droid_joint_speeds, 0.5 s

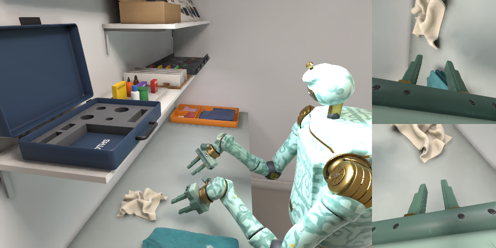R joints 28 3 -12 110 39 -99 -13, 584 -144 932, 70 21 -68, 65 -56 50, 28. L joints 32 7 -39 99 8 -83 -24, 599 76 893, 83 -1 -55, -55 1 -83, 45. Torso joints 316. Base. Camera 386 900 1606, 20 -90 -38, -98 -21 0

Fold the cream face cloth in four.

[0.06, -0.20, 0.12, -0.24, -0.22, 0.15, 0.37, 0.74, 0.14, -0.21, -0.05, -0.53, -0.44, 0.18, 0.31, 0.59, 0.000, 0.000, 0.000, 0.000]
